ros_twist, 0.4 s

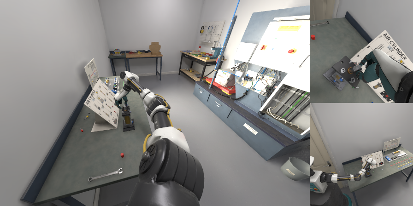R 412 -616 1040, 1 0 -100, 73 69 1, 9, tips 14 29 124, 17 61 126, 6 45 70, -10 42 62, -21 40 57. Base. Head -74 35. Camera 22 -92 1510, 21 -79 -58, -96 -27 1

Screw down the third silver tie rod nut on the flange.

twist: {linear: {x: 0.000, y: 0.000, z: 0.000}, angular: {x: 0.00, y: 0.00, z: 0.00}}
gripper: {position: 0.000}
thumb: {thumb_x: -0.010, thumb_y: 0.025, thumb_z: -0.003}
index: {index_x: 0.010, index_y: -0.026, index_z: -0.003}
middle: {middle_x: 0.000, middle_y: 0.000, middle_z: 0.000}
ring: {ring_x: 0.000, ring_y: 0.000, ring_z: 0.000}
little: {little_x: 0.000, little_y: 0.000, little_z: 0.000}
cmd_vel: {linear: {x: 0.000, y: 0.000}, angular: {z: 0.000}}
head: {pan: 0.00, tilt: 0.00}
